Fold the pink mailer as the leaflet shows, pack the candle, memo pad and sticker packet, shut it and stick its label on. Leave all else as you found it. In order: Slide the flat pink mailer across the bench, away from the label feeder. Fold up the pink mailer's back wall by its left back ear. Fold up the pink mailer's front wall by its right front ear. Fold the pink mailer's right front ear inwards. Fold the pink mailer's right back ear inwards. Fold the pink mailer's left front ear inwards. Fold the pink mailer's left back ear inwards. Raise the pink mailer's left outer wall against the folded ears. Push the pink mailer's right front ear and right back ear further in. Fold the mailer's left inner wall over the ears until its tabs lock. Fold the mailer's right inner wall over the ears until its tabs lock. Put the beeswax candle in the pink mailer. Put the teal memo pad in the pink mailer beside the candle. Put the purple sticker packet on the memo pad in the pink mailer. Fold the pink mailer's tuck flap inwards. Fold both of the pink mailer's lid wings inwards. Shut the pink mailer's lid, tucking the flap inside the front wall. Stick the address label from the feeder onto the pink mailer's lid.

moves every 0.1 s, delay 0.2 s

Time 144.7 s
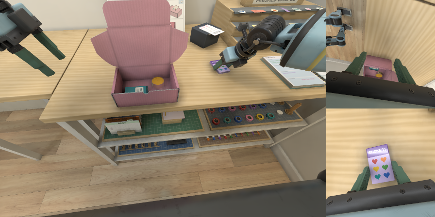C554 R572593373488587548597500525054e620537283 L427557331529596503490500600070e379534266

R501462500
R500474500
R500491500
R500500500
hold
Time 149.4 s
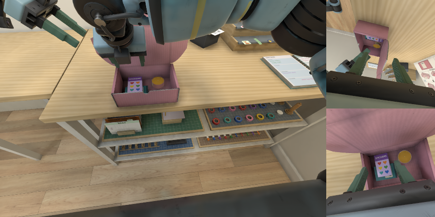C554 R479563340494587548600503507066e556516299 L444547350567574504493501600061e391536277

R536493489485520522497 L503502503500500500497
R528497490484522521500 L499500500
R522499491483523519500 L499500500500500500497
R517501493482523517497
R513501494482523517500 L500500500500500500497
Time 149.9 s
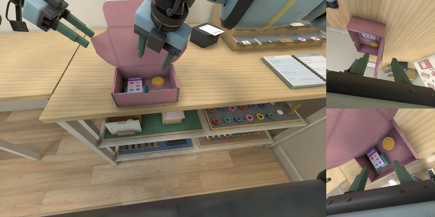C554 R498559334472591531585538464063e584520298 L447550353568573505492501600052e395537280

R511503494482524516497
R509503495482524515500 L500500500500500500497
R507503496481523514497e518511495
R507503497480523513500e517508494 L500500500500500500497
R507503498480524513497
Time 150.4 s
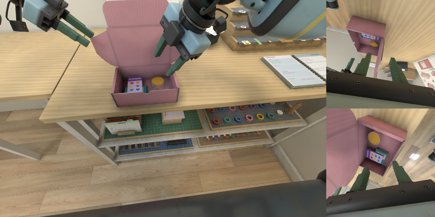C554 R504560330454587518545540420054e598528295 L447550353568573505492501600046e395537280

R506503499480523513500 L500500500500500500497
R507501500479523513497
R508500501478523512500 L500500500500500500497
R509499502478522512497
R509498503478521512500 L500500500500500500497
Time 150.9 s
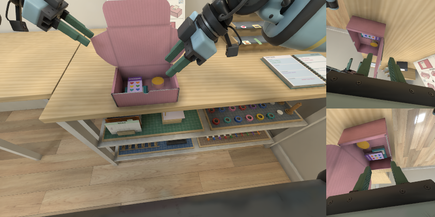C554 R508561329439579510496510401048e607534291 L447550353568573505492501600037e395537280

R510497504477521512497
R511496505476520511500e515506490
R512495506476519511500e514504490
R512493506475519511500
R512493507474518511500
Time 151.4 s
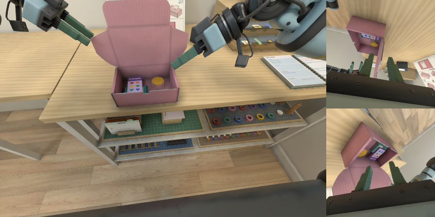C554 R513559331425566506461463416042e616539286 L447550353568573505492501600034e395537280

R512492508473516511500
R512491509472515511497
R512490510472515510500
R511490509472514509500
R510489510472512509500
